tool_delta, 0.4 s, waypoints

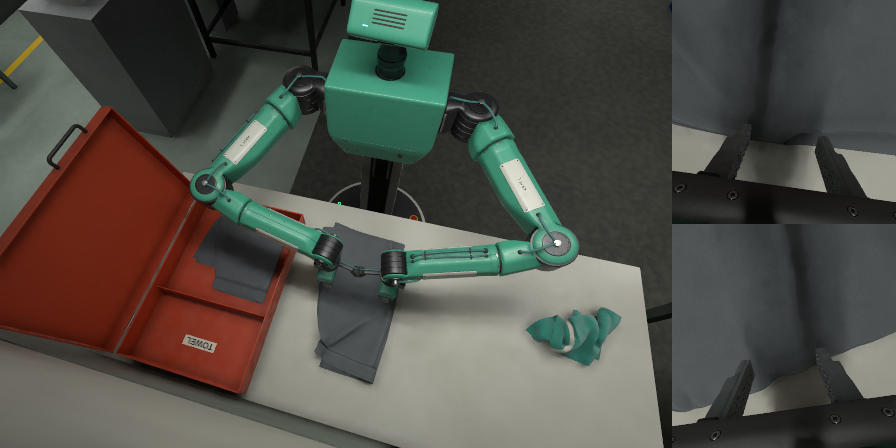R -58 1074 355, 0 100 0, -26 0 -96, 64. L 122 1072 308, 1 100 0, 26 -1 96, 67. Base. Camera 1944, -3 89 45, 100 4 0

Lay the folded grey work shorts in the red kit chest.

R503500550500500500500 L505500553500500500500 B500500500
